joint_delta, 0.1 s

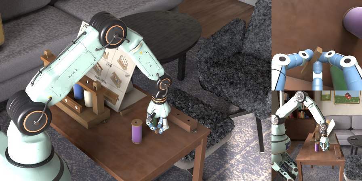R joints 10 41 98 2 32 -94, 490 -96 43, 1 0 -100, 14 99 0, 7, tips 0 -15 146, 7 6 144, -8 6 143. Torso joints 268. Base. Camera -518 -1058 1229, 55 60 -58, 74 -68 0

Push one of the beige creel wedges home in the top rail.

R501448509498543497493t500509496i497495497m503496498 B500500500
